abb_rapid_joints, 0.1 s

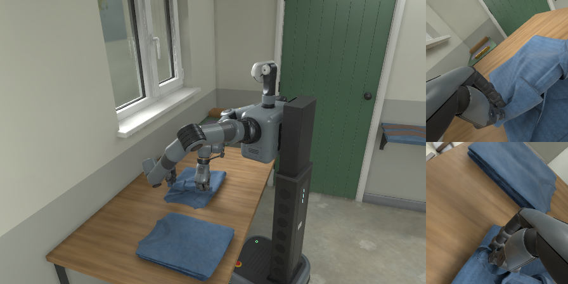R joints 82 -9 -83 94 71 -69 13, 224 292 74, 9 -32 -94, -27 91 -33, 0, tips 15 35 124, 24 51 125, 6 52 127, -13 47 121. L joints 76 106 -123 104 -7 50 55, 414 348 74, 6 -23 -97, -27 93 -24, 0, tips 15 -38 124, 24 -53 125, 6 -55 126, -13 -48 121. Torso joints 632. Base. Camera -578 1266 895, 56 -72 -41, -80 -60 -3
T_ROB_R: MoveAbsJ [82.2,-9.1,-82.7,93.9,71.5,-68.6,13.2], vmax, fine, tool0;
T_ROB_R: g_MoveTo 0.4;
T_ROB_R: Set_thumb [15.4,34.6,124.1];
T_ROB_R: Set_index [23.8,51.2,125.1];
T_ROB_R: Set_middle [5.6,51.9,126.6];
T_ROB_R: Set_ring [-12.6,47.2,121.2];
T_ROB_L: MoveAbsJ [76.2,105.6,-123.1,104.0,-7.1,49.8,54.8], vmax, fine, tool0;
T_ROB_L: g_MoveTo 0.0;
T_ROB_L: Set_thumb [15.2,-38.2,123.6];
T_ROB_L: Set_index [24.0,-52.6,124.8];
T_ROB_L: Set_middle [5.6,-54.7,126.2];
T_ROB_L: Set_ring [-12.6,-47.8,121.0];
Set_torso [632.2];
Set_base [0.0,0.0,0.0];

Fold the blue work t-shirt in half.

T_ROB_R: MoveAbsJ [85.1,-9.6,-85.7,92.6,73.5,-64.3,14.0], vmax, fine, tool0;
T_ROB_R: g_MoveTo 0.0;
T_ROB_R: Set_thumb [20.8,69.8,108.1];
T_ROB_R: Set_index [21.9,31.1,115.7];
T_ROB_R: Set_middle [5.6,37.9,118.9];
T_ROB_R: Set_ring [-12.9,47.6,121.2];
T_ROB_L: MoveAbsJ [74.4,104.0,-123.9,103.1,-4.0,49.1,50.7], vmax, fine, tool0;
T_ROB_L: Set_thumb [21.3,-71.0,107.6];
T_ROB_L: Set_index [22.1,-33.9,115.7];
T_ROB_L: Set_middle [5.6,-41.9,119.6];
T_ROB_L: Set_ring [-12.2,-47.6,120.8];
